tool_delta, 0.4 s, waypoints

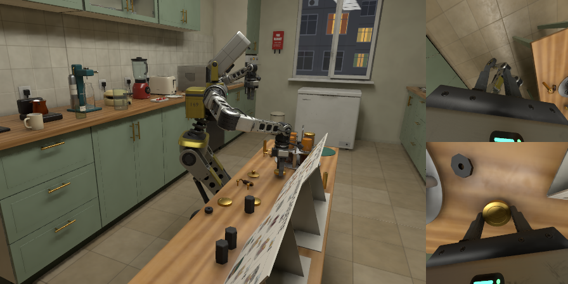R 330 529 1297, 0 100 0, -8 0 -100, 57. L 272 284 2071, 0 100 0, 50 0 -87, 30. Base. Camera 557, 0 29 96, 100 -1 0

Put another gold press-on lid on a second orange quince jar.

R535491391500500500490 L500500500500500500500 B500500500
